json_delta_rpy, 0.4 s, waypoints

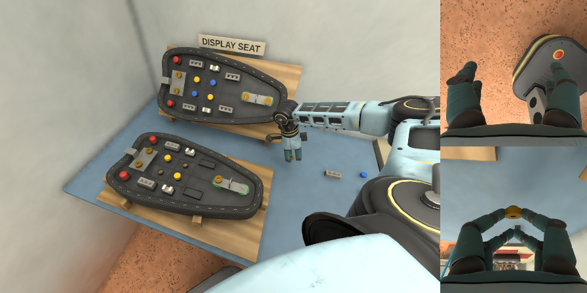R 354 -511 871, -29 -28 -92, 70 -71 -1, 19, tips 19 -18 129, 19 17 130, -19 5 126, -19 -5 126. L 64 318 485, 0 0 -100, 48 -88 0, 112, tips 19 66 131, 19 -66 131, -19 -66 131, -19 66 131. Base. Head -29 50. Camera 119 -38 1451, 56 -31 -77, -48 -88 0

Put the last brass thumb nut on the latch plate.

{"right": {"position": {"x": -6.7, "y": -12.3, "z": 0.0}, "rotation": {"roll": -13.3, "pitch": 12.6, "yaw": -1.5}, "grip": 0.03, "thumb": {"thumb_x": 0.0, "thumb_y": 26.0, "thumb_z": -13.0}, "index": {"index_x": 0.0, "index_y": -40.0, "index_z": -27.0}, "middle": {"middle_x": 0.0, "middle_y": -26.0, "middle_z": -19.0}, "ring": {"ring_x": 0.0, "ring_y": 26.0, "ring_z": -19.0}}, "left": {"position": {"x": -0.1, "y": 0.4, "z": -0.1}, "rotation": {"roll": 0.0, "pitch": -0.1, "yaw": -0.8}}, "base": {"forward": 0.0, "left": 0.3, "turn_left": 0.0}}
